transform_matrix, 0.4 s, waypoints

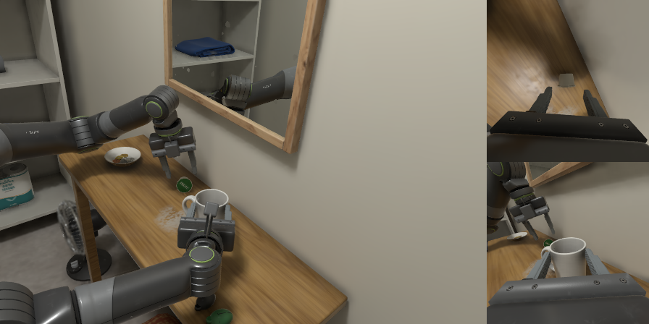R 603 334 87, -7 99 -14, 100 7 0, 67. L 497 509 72, 20 13 -97, 96 18 22, 61. Camera 677 -289 581, -2 87 -50, 99 7 9
right matrix: -0.008 0.998 -0.070 0.603 0.136 0.070 0.988 0.334 0.991 -0.002 -0.137 0.087; gripper: 0.067
left matrix: -0.207 0.957 0.203 0.497 0.975 0.184 0.126 0.509 0.083 0.224 -0.971 0.072; gripper: 0.061

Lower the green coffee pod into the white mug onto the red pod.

right matrix: -0.010 0.998 -0.069 0.603 0.136 0.070 0.988 0.334 0.991 0.000 -0.136 0.087
left matrix: -0.297 0.935 0.196 0.494 0.954 0.280 0.109 0.508 0.047 0.219 -0.975 0.067; gripper: 0.064
